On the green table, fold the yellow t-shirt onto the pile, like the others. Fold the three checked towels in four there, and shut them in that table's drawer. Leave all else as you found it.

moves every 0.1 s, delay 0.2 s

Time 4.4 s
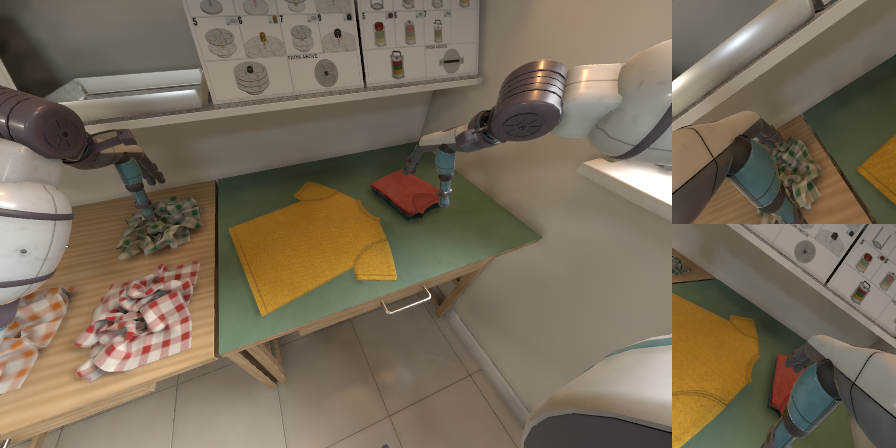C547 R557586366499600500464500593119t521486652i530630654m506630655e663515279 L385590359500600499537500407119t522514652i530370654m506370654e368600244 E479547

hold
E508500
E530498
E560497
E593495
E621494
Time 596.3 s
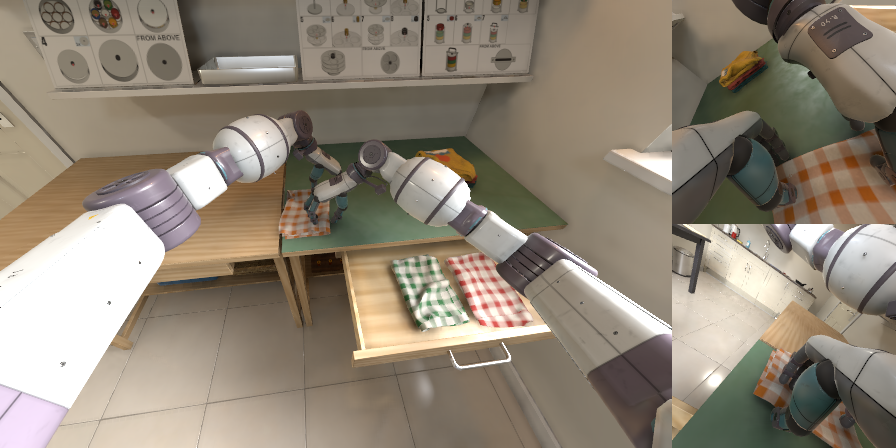C546 R491629381483599498402483489040t522528653i530588655m506588655e604598311 L489630416483599496404483479040t521473654i530412654m506412655e423564317 E491546

R499502500 L500502500
R499503500 L500502500
R499503500 L500502500
R500503500t500503500i500497500m500498500 L499502500t500497500i500502500m500502500
R500503500t500504499i500497499 L498502499t500495499
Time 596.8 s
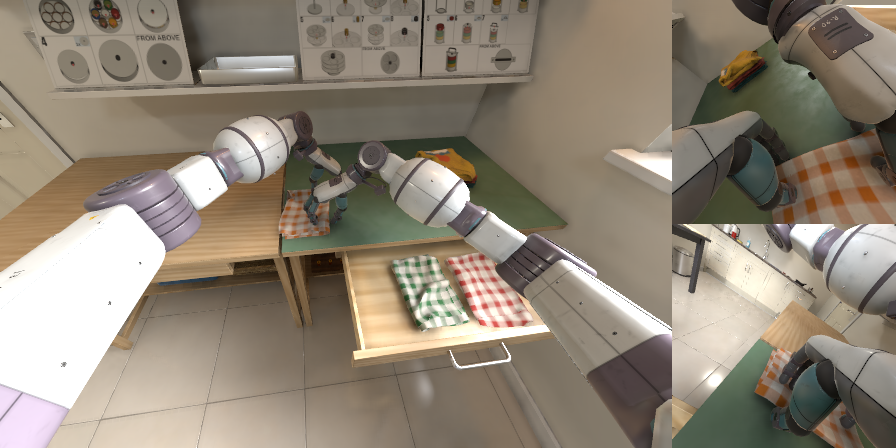C546 R491630381483599498402483489040t522528653i530588655m506588655e603599311 L489631416483599496404483479040t521473654i530412654m506412655e423565317 E491546

R499503500t500508499i500494499m500497499 L497502499t501490498i500504499m500503499
Rt501514497i500491498m500495498 Lt501486497i500508499m500505499
Rt501511498i500493499m500496499 L497502500t501489498i500507499m500504499
Rt501512497i500492498m500495499 L497501500t501489498i500508499m500504499
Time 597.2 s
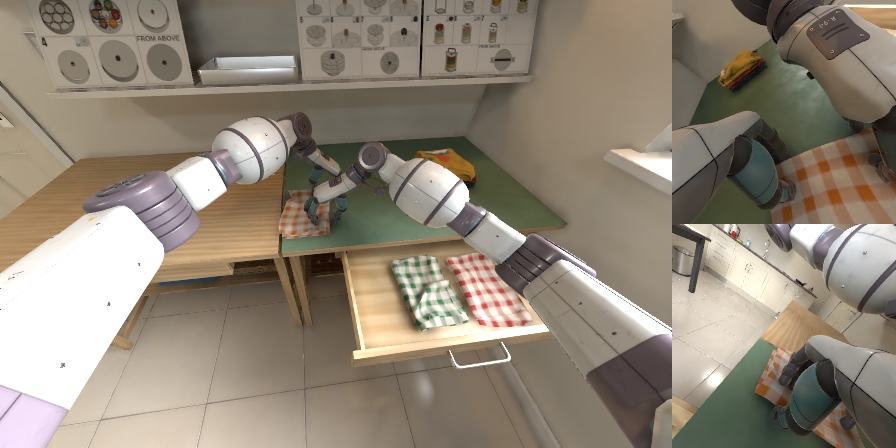C546 R491630381483599498402483489033t521532652i530584654m506586654e603599311 L488632416484599496404483479031t522466652i530414654m506414654e422565317 E491546

R500501500t501508499m500496500 Lt500492498i500507499m500504499
R499502500t500507499i500495499m500495499 L498500500t500493498m500504499
R499502500t500505499i500496499 L497501500t500494499i500505499m500504500
Rt500504499i500496499m500495499 L497502500i500504499m500504500
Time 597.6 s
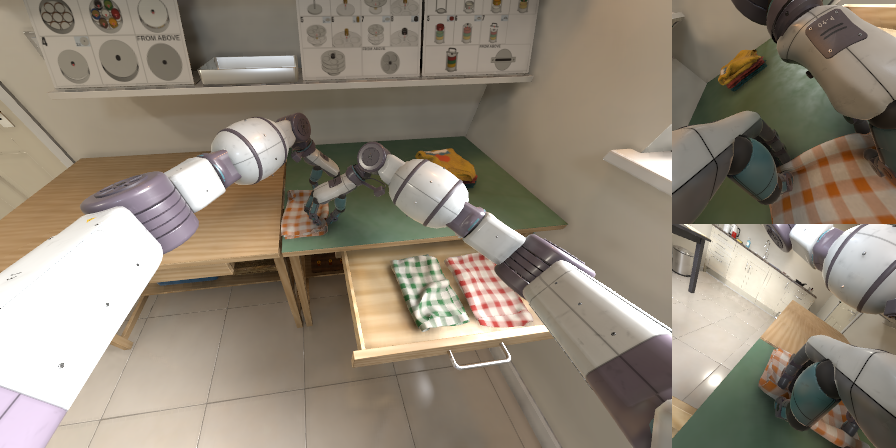C546 R490630381483599498402483489014t523544650i530576652m506582653e603599311 L488632416483599496404483479013t523454650i530423653m506419653e422565317 E491546

R500502500t500504499i500496499 L497502500t500496500i500504499
R500503500i500496500 L497502500t500496499i500505499m500504499
Rt500504500i500496500m500496500 Lt500495499m500504499
L497502499i499506499
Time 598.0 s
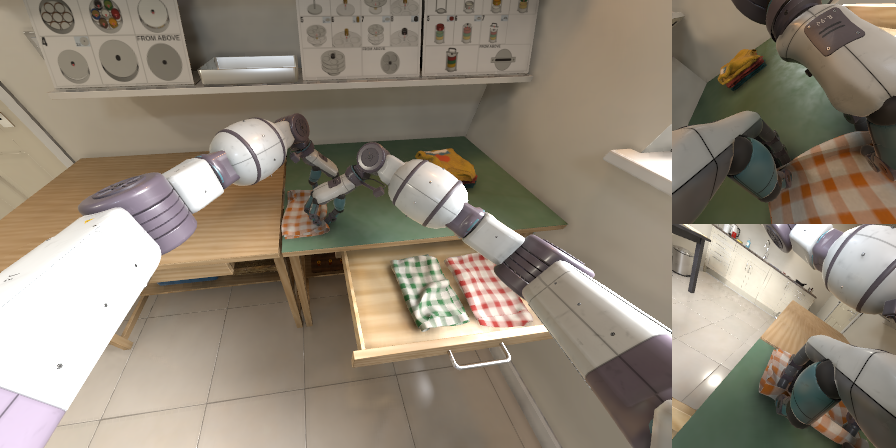C546 R490631381483598498402483489009t523547650i530574652m506579653e603599311 L486632416483599496404483479006t523451650i530425653m506423653e421566317 E491546

Rt500505499i500495499m500495499 Lt500495499
Rt500505499i500494499m500494499 L497503500i500507498m500503499
R500503501t500506498i500493498 L497503500t500494498i500507498m500504499
R499503501 L496502500
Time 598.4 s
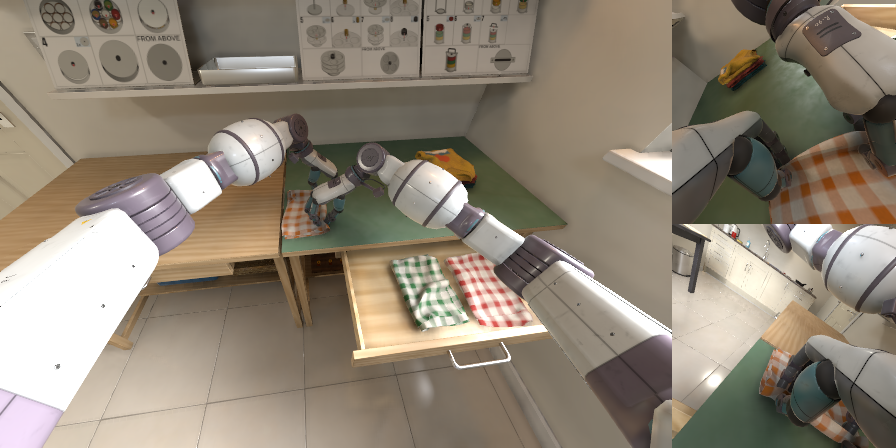C546 R490631381483598498402482489007t523548650i530573653m505577654e603599311 L486632416484599496404483479004t523450650i529425653m506425653e420566317 E491546

Rt500507498i499493498m501494498
L498503501i500507498
hold
hold
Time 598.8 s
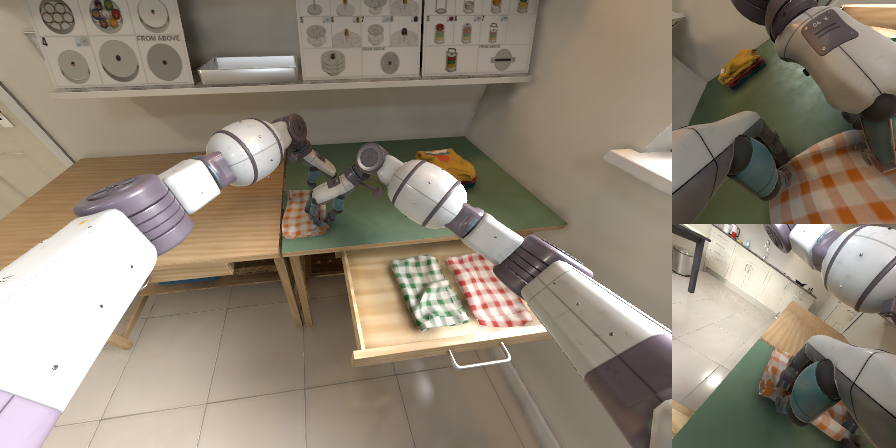C546 R490631381483598498402482489005t522548650i530572653m506575654e602599311 L485632416484599496404483479003t522450650i530426653m506426653e419566316 E491546

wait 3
R501504501
hold
hold
R500497500499500499500 L498495500500500501500
R499489500 L497488500
R498484500t501508498 L497483500
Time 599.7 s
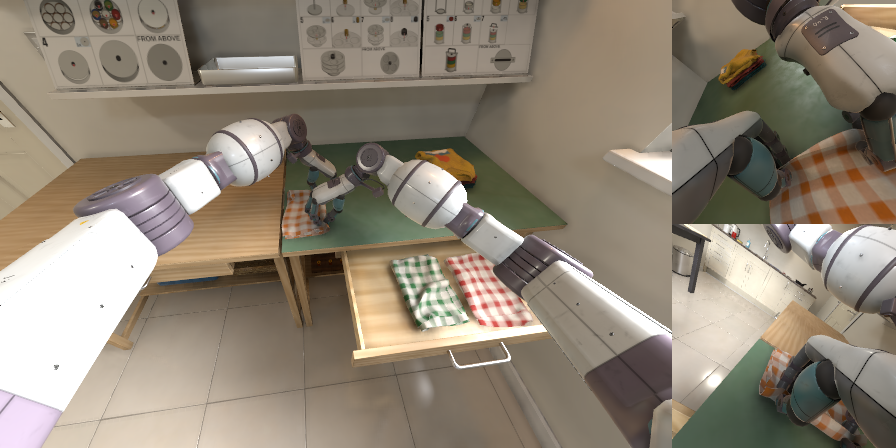C546 R490631381482598498402482489004t522548650i529571653m506575654e602600311 L485632416484599496404483479003t522450650i530426653m506426653e420566316 E491546

R497483499i500494498m500496499 L497483499t501494498
R496482499500500499500 L495483499
R495482500i500493498 L494483499500500499500
R493482500500500498500t501508498m500496499 L493482499500500498500
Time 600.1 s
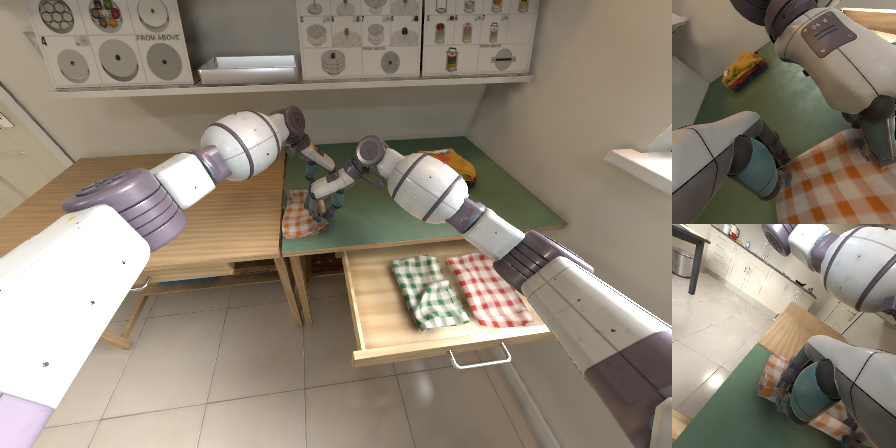C546 R489626381483599498402483489002t522549650i529571653m506573653e602597312 L484627415483598496404483479003t522450650i530426653m506426653e417563316 E491546

R492482499500500497500i500492498 L493482499500500498500
R492480498500500497500 L493481498500500497500e489493498
R492480498500500497500t501509497i500491497m500496498 L493480498500500497500e487491496
R494479498501500497500 L494479498501500497500
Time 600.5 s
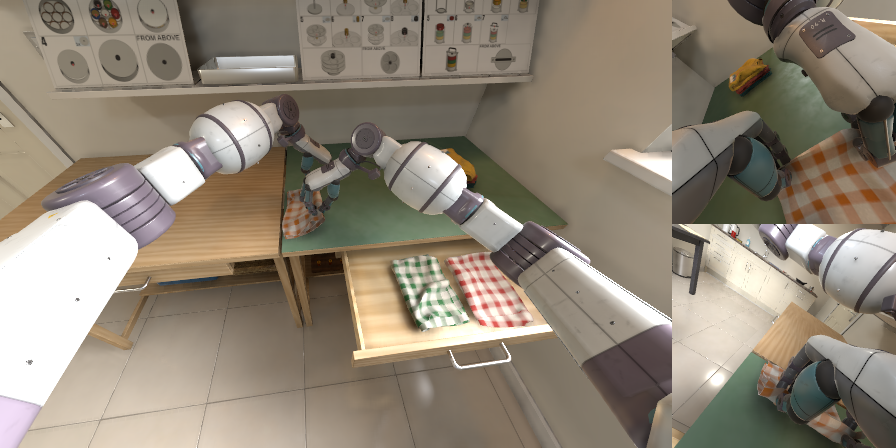C546 R486617381486599498402486489001t522550651i529571654m506572654e600593315 L481618415485599497404485479003t523450650i530426653m506426653e413561315 E491546

R496478498501500497500m500496499 L496478497501500497500
R498475496500500497500e498483509 L497475496500500497500
R498472494500500497500 L499472494500500496500
R499472493500500497500t501510497i500491497m500497499 L499473492501500496500
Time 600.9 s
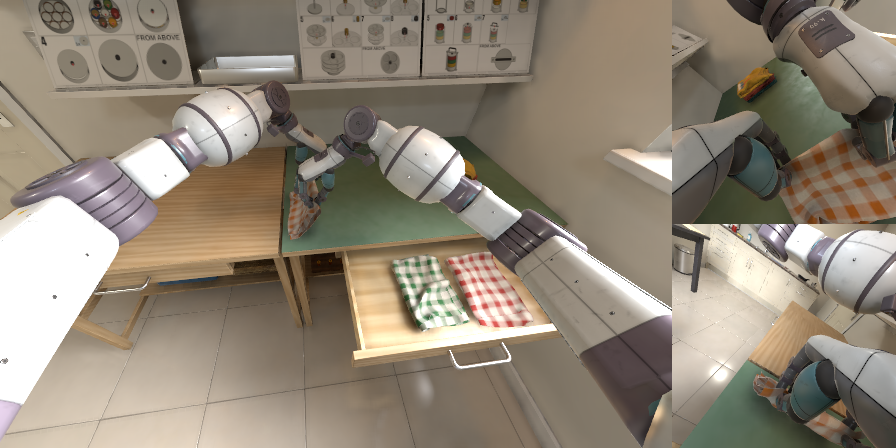C546 R484608380491600499401491489000t522550651i530570654m506570653e598588319 L478609414489599498403489478003t523450650i530426653m506426653e408557314 E491546

R500476490500500496500 L500477490501500497500
R500482489 L502482488500500497500
R503489487500500498500m500497499 L502489486e486496494
R506493484500500498500t501511497i499490497 L506494484500500498500
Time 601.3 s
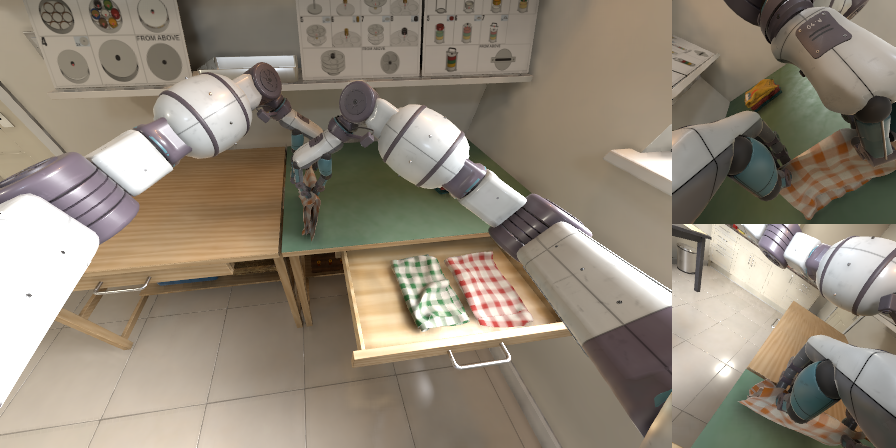C546 R483598377495600499401495489000t522550651i530570654m506569653e597582322 L478599411494600499403494478003t523450650i530426653m506426653e402555312 E491546

R509494480 L509495481500500498500
R512495476500500499500m501497499 L512496476
R516496474500500499500t501512496i500489496m501496499 L515496473500500499500
R518496472e524498489 L517497471
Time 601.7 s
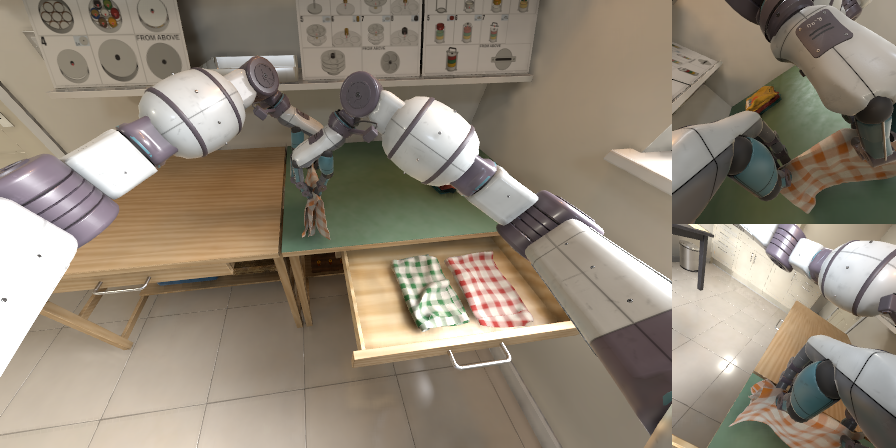C546 R486593369498600499401498489000t522550652i530570654m505569653e601580321 L481594403497600500402497478003t523450650i530426653m506426653e396555309 E491546

R517497472499500499500e523497489 L517498471499501498500e489502493
R511499482i499488496m500496498 L511499482
L504499494
hold
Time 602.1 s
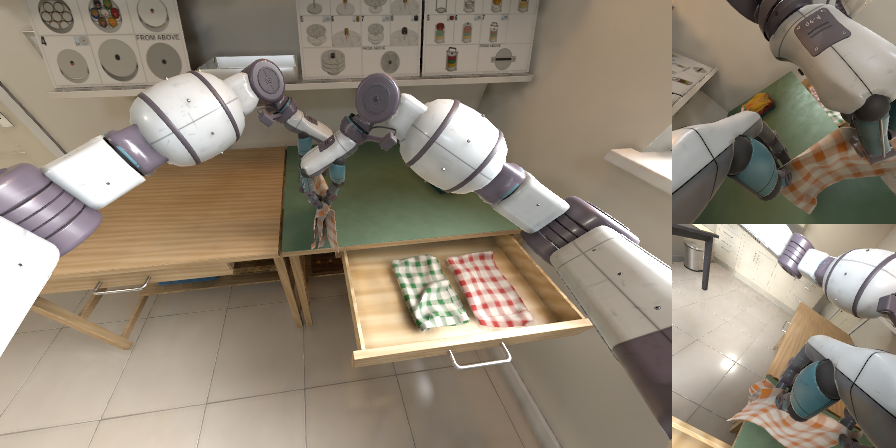C546 R493591357500600500401500489000t522550652i530570654m506568654e611580317 L488593391498600500402498479003t523450650i530426653m506426653e390556306 E491546

R499500501t501513495
hold
hold
hold
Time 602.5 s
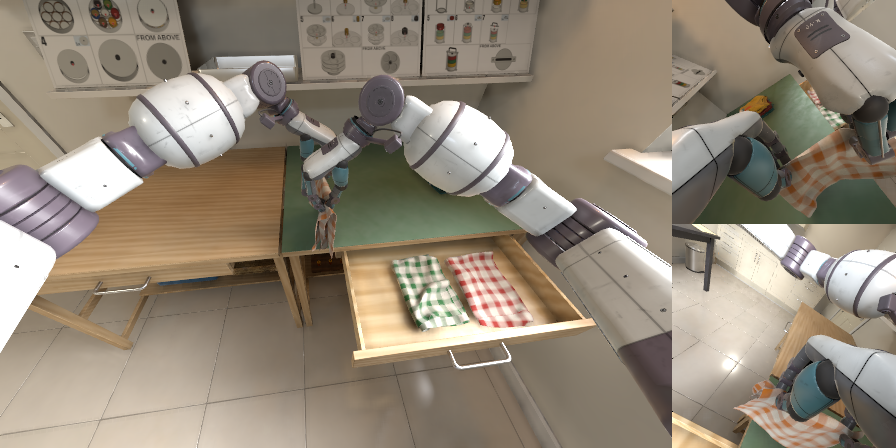C546 R494591356500600499401500489000t522549652i529570655m506567654e612580316 L489593390499600500402499479003t523450650i530426653m506426653e390556305 E491546

R500499499 L501499500
hold
hold
hold
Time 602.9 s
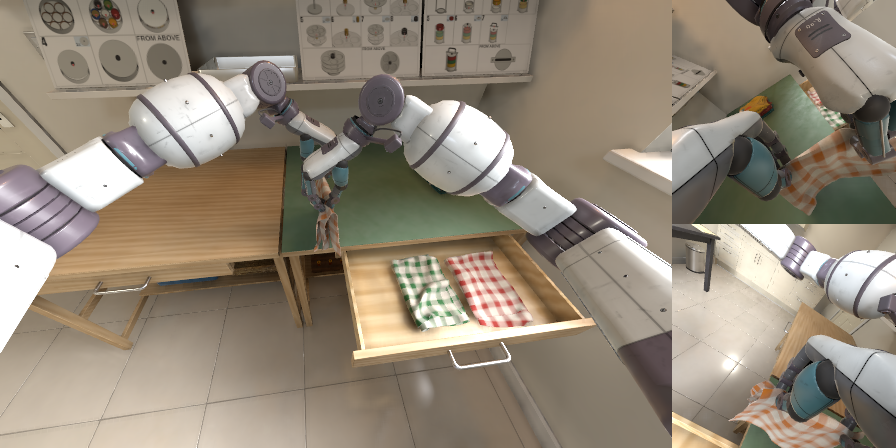C546 R494591356500600499401500489000t522549652i529570655m506567653e612580316 L489592390499600499402499479003t523450650i530426653m506426653e390556306 E491546

hold
hold
hold
R509499487501500500500 L507499487501499500500
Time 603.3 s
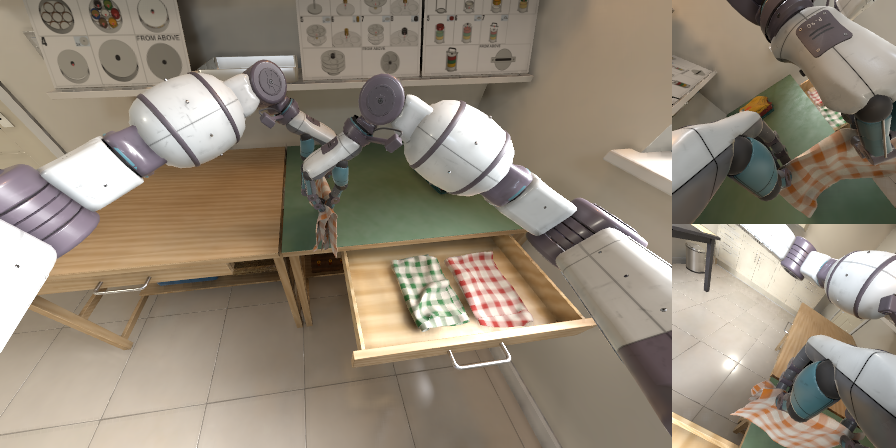C546 R494591355500600499401500489000t522549652i529570655m506567653e612580316 L489592390499600499402499479003t523450650i530426653m506426653e390556306 E491546

R517498474 L515498474
R520497469 L518498469
R518498470 L518498470e494501496
R516500473 L516501473e494500496
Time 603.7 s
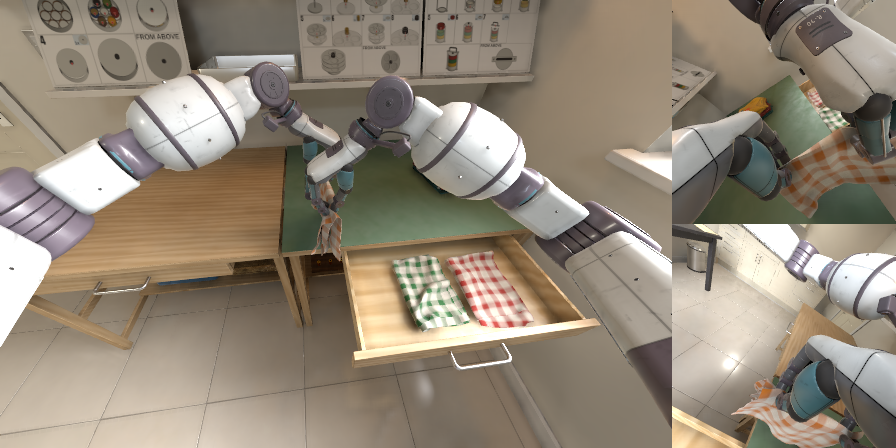C546 R498590350500600500401500489000t522549652i529570655m506567654e617580312 L492592384499600500402499478003t523450650i530426653m506426653e388557304 E491546

R515502474 L515501474e495500497
R516502474 L515502474e497501498
R516501474 L516502473e497501498
R516501474 L516501474e497500498
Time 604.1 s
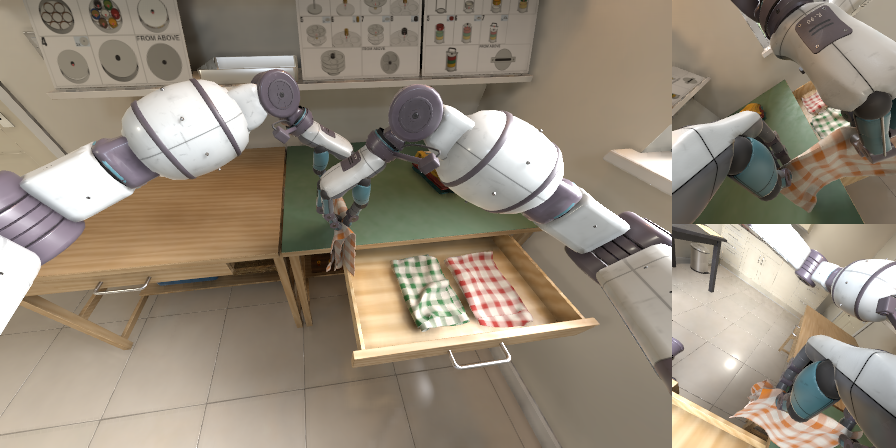C546 R505590338500600501401500489000t522549652i529570655m506567654e627580306 L499592372499600501402499478003t523450650i530426653m506426653e386557303 E491546

R515502475 L515502475
R513503477 L514503477
R512504478 L512504478
R511503479 L511503479
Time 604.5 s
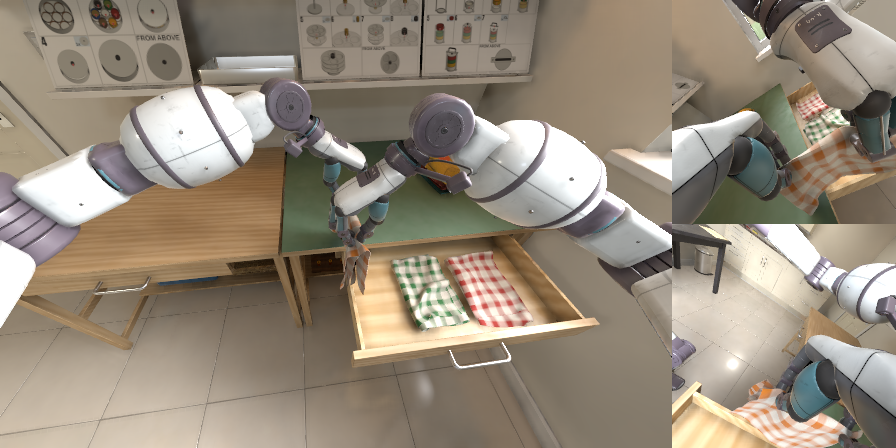C546 R511591327500600501401500489000t522549652i529570655m506567654e636579298 L506592361499600501402499478003t523450650i530426653m506426653e385557302 E491546

R510503480e515493486 L510504479
R509505480 L509506480499500499500
R508509480 L508509481
R507513482 L507513482e499504498
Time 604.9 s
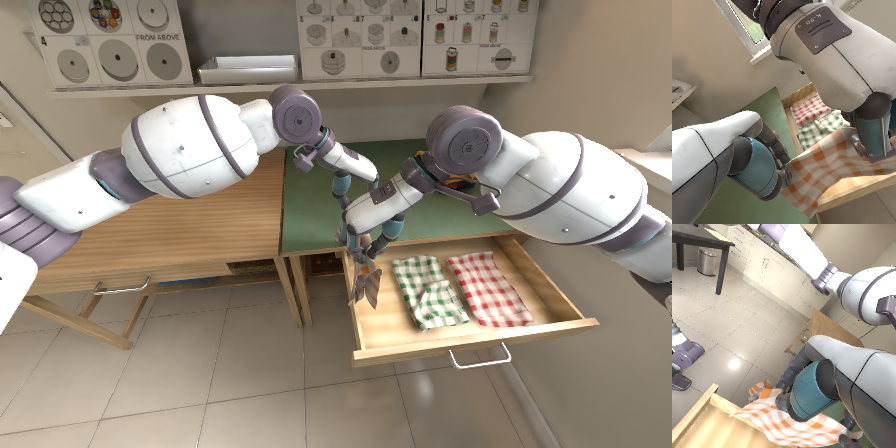C546 R516592317500600500401500489000t522549652i529570655m506567653e643577291 L511594352499600501402499478003t523450650i530426653m506426653e385558302 E491546

R506515484 L506515484
R504516489 L504515489
R502516494 L502517493
R501516497500499500500 L500517497
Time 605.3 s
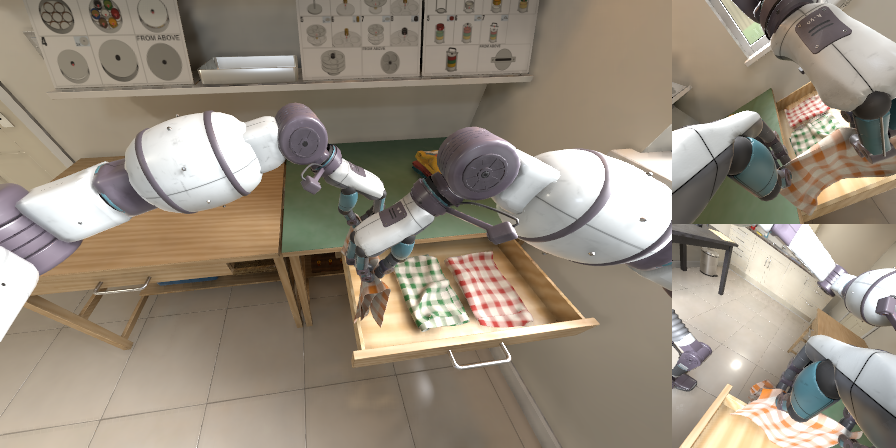C546 R519598309500600500401500489000t522549652i529570655m506567654e648576284 L514599344500600500402500478003t523450650i530426653m506426653e384561301 E491546

R501516499 L500517500500500501500
R500517499500500501500 L500517500500500502500
R500517499500500502500 L500517500
R500518499500500502500 L500518500500500502500
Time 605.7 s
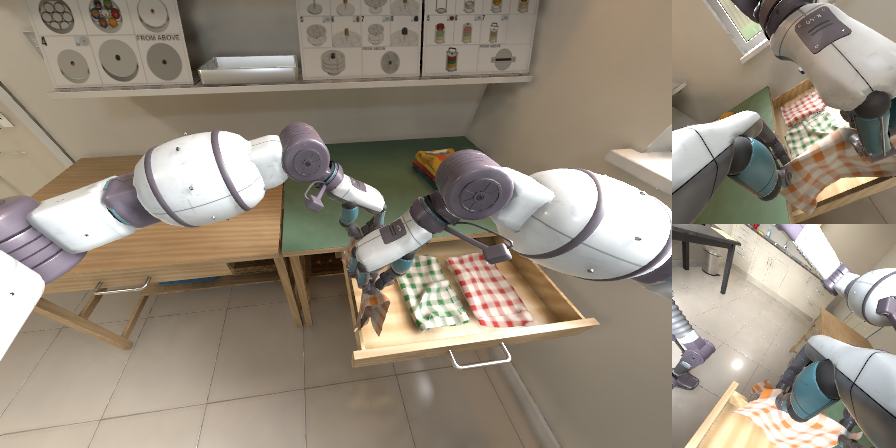C546 R520605308500600500401500488000t522549652i529570655m506567653e650578281 L515606342499600500402499478003t523450650i530426653m506426653e384565300 E491546

R499517500500500502500 L499517500
R499511500 L499511500500500501500
hold
hold
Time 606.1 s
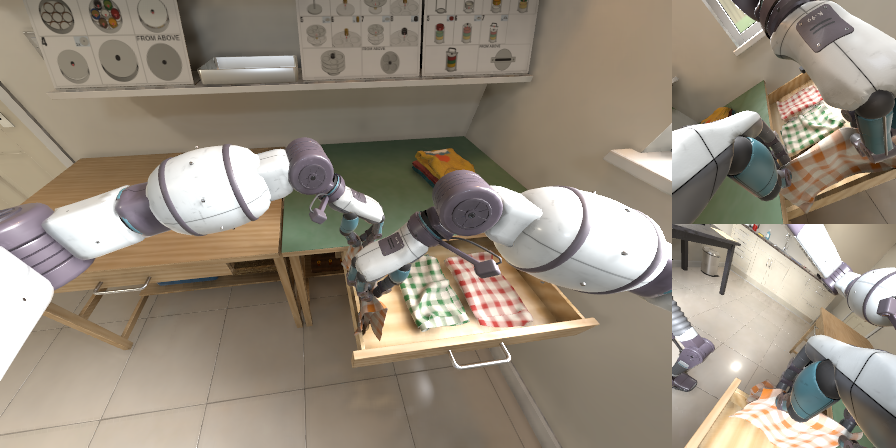C546 R520613307497600500401497488000t522549652i529570655m506567653e651580277 L514614342497600500403497478003t523450650i530426653m506426653e385568300 E491546

hold
hold
hold
R500501501 L500501500
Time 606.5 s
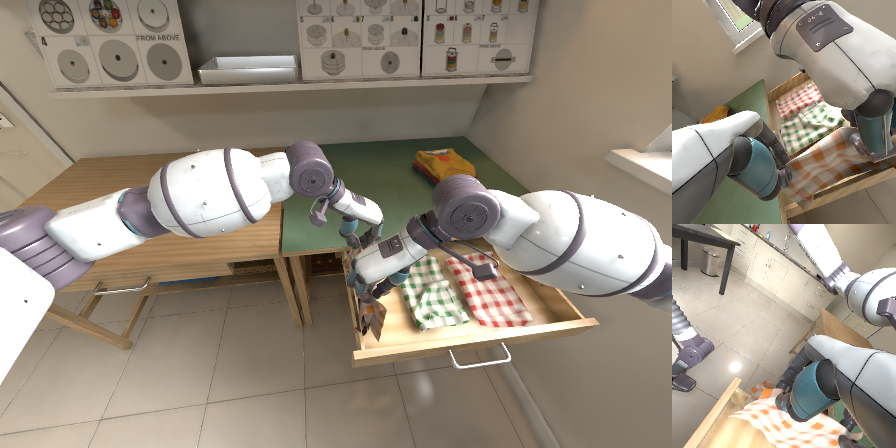C546 R520614307497600500401497488000t522549652i529570655m506567653e651580277 L514615342496600500403496478003t523450650i530426653m506426653e385569299 E491546

hold
hold
hold
hold
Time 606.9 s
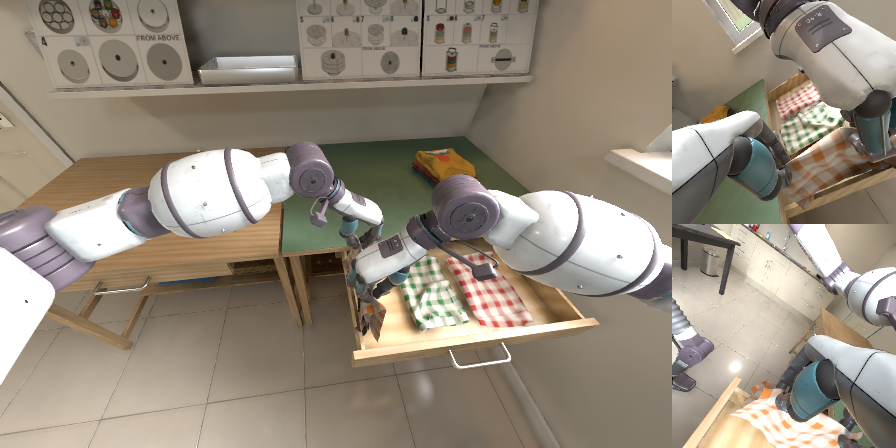C546 R520614308497600500401497488000t522549652i529570655m506567653e651580277 L514615342496600500403496478003t523450650i530426653m506426653e385569299 E491546

hold
R502500500 L503500500e502496503
R505500500 L506500501499501500500
R508500500 L508500501
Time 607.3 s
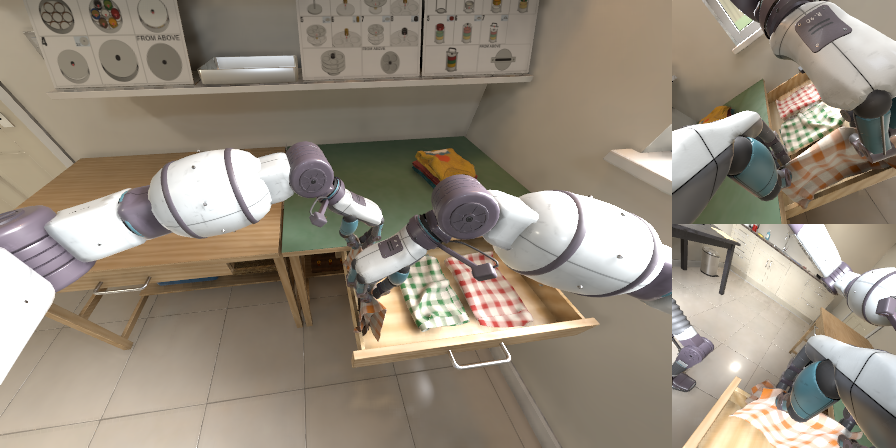C546 R520614308497600500401497488000t522549652i529570655m506567653e651580277 L514615342496600500403496478003t523450650i530426653m506426653e385569299 E491546

R509500501 L508500501
R508501501 L508501501
R507502501 L507501501
R507504501 L507503501
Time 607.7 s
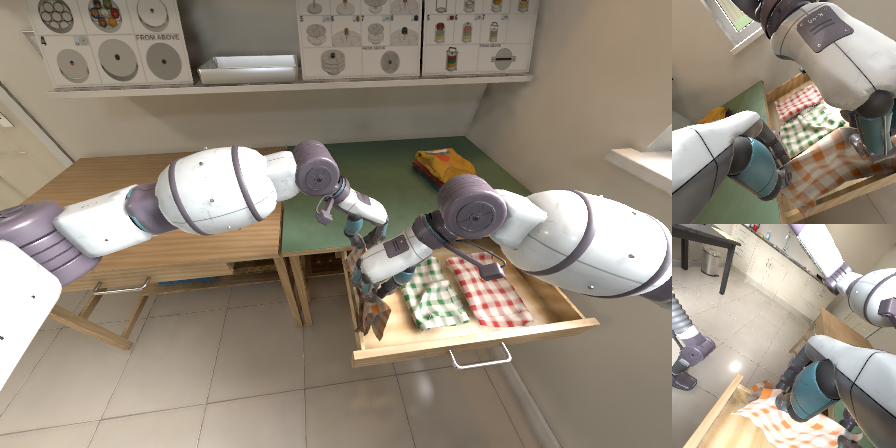C546 R523614308497600500401497488000t522549652i529570655m506567653e653578274 L517615342496600499402496479003t523450650i530426653m506426653e387568301 E491546

R506505501 L506505501
R505506501 L505507501
R503506500 L503506501
R502504500 L501504500
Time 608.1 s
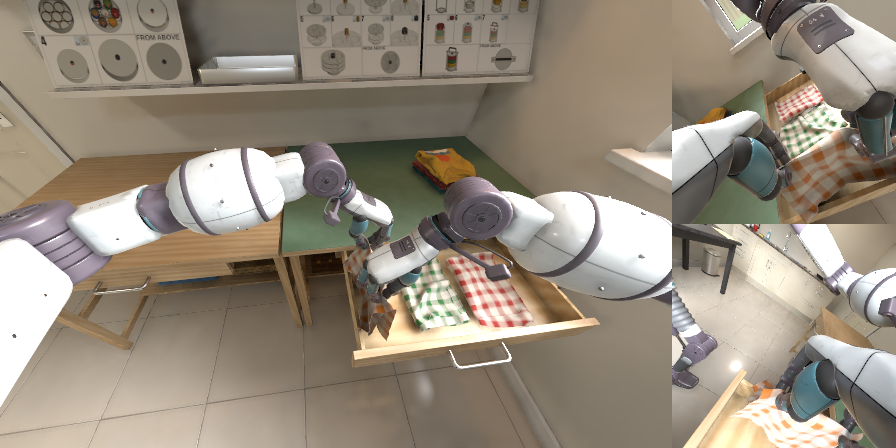C546 R526615308497600500401497488000t522549652i529570655m506567653e656576272 L520617342496600499402496479003t523450650i530426653m506426653e390569303 E491546

hold
L500500500
hold
hold
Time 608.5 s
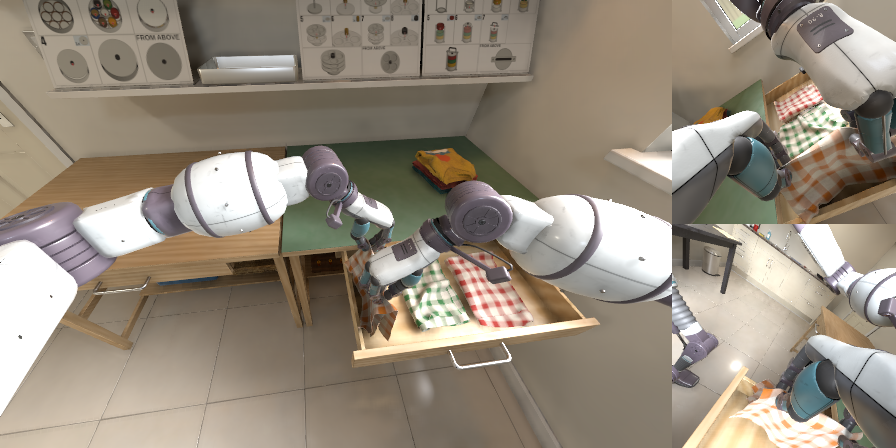C546 R527617308497600500401497488000t522549652i529570655m506567653e656576270 L521618343496600499402496479003t523450650i530426653m506426653e391570303 E491546

hold
hold
hold
hold
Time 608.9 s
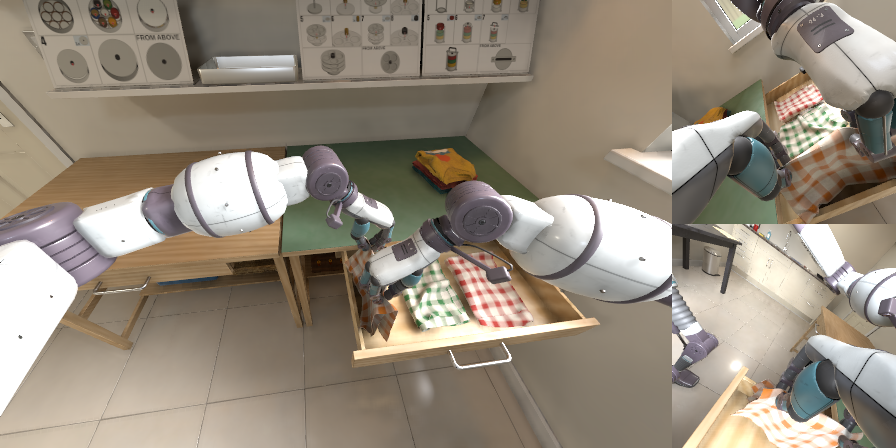C546 R527617308497600500401497489000t522549652i529570655m506567653e656576270 L521618343496600499402496479003t523450650i530426653m506426653e391570303 E491546

hold
hold
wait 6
R499501500499500502500 L500502500499500502500
R499503500499501504500 L499503500499500503500
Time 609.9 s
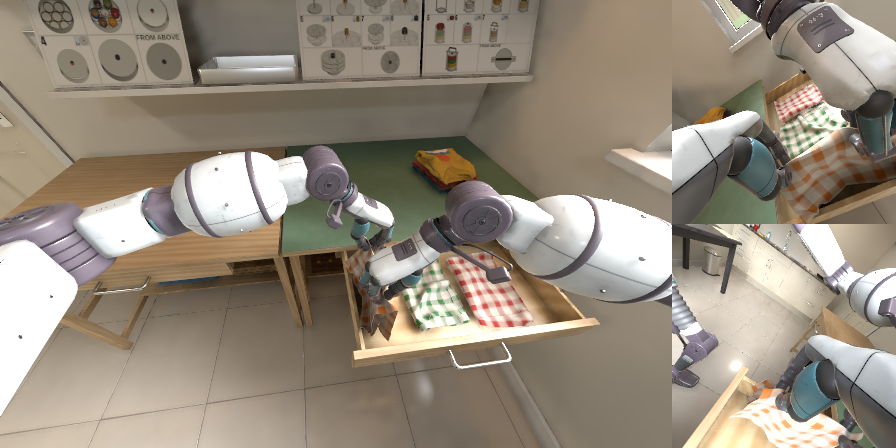C546 R527617308497600500401497488000t522549652i529570655m506567653e656576270 L521618343496600499402496479003t523450650i530426653m506426653e391570303 E491546

R500505500499500505500 L500505500499500505500
R499505499499500506500 L500505500499500506500
R498506499499500507500e506495490 L499506500499500506500
R499506499499500507500 L498506500499500506500
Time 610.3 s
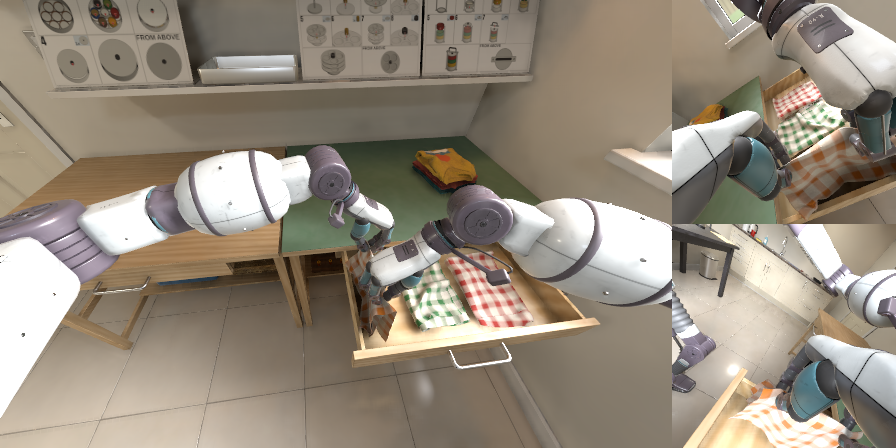C546 R526618308492600499401492489000t522549652i529570655m506567653e658576268 L521620343492600498403492479003t523450650i530426653m506426653e393569304 E491546

R499506500500500507500 L499506500499500507500
R499506500500500506500 L500506500499500506500
R499505500499500505500 L500505500499500505500
R499504500499501504500 L499504500499500504500
